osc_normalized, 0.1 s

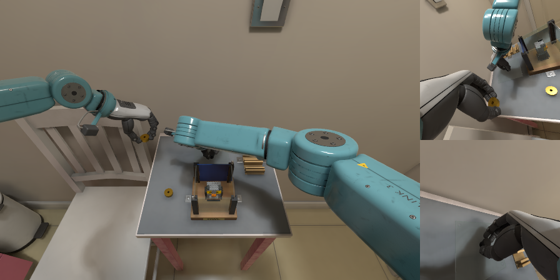R 578 -5 28, 0 0 -100, 77 -64 0, 18, tips 15 30 125, 24 62 125, 6 63 125. L 549 193 143, 0 0 -100, -58 82 0, 20, tips 15 -27 125, 24 -62 126, 6 -63 125. Base. Head 0 48. Camera 164 0 555, 67 0 -74, 0 -100 0

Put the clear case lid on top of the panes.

[0.000, 0.000, 0.000, 0.000, 0.000, 0.000, 0.70, 0.002, 0.024, -0.003, 0.001, 0.013, -0.005, 0.000, -0.022, -0.003, 0.000, 0.000, 0.000, 0.000, 0.000, 0.000, 0.90, 0.000, 0.000, 0.000, 0.000, 0.000, 0.000, 0.000, 0.000, 0.000, 0.000, 0.000, 0.000, 0.000, 0.000]
